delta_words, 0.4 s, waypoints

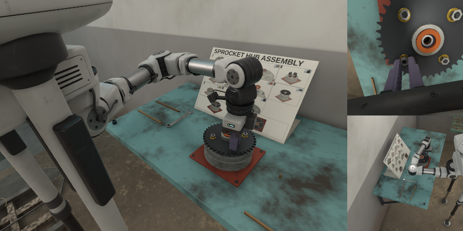R 150 397 426, 0 100 0, 55 -1 84, 13. Base. Camera 500, -5 55 83, 100 9 0

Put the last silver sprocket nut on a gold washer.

R near 1 cw 7 close 13 B500500500
